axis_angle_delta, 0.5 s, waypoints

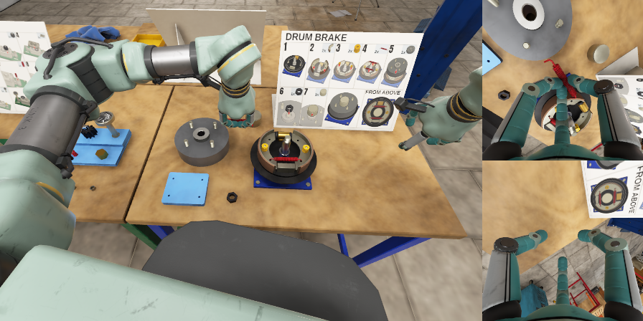R 552 -326 165, 41 -9 -91, 66 -65 36, 56, tips 0 -36 146, 31 18 147, -31 18 147. L 528 123 140, 29 6 -96, 94 17 29, 6, tips 0 18 147, 6 -5 146, -5 -5 147. Base. Head 13 54. Camera 98 15 567, 57 13 -81, 22 -97 0

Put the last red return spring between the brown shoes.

right position: 0.0 0.0 0.0; gripper: 5.5; thumb: 0.0 0.0 0.0; index: 0.0 0.0 0.0; middle: 0.0 0.0 0.0
left position: 4.0 -10.0 -0.4; rotation: 0.17 -0.99 0.00 11.8; gripper: 0.0; thumb: 0.0 -1.1 -0.5; index: -1.0 0.7 -0.7; middle: 1.1 0.8 -0.7
base: 0.0 0.0 0.0
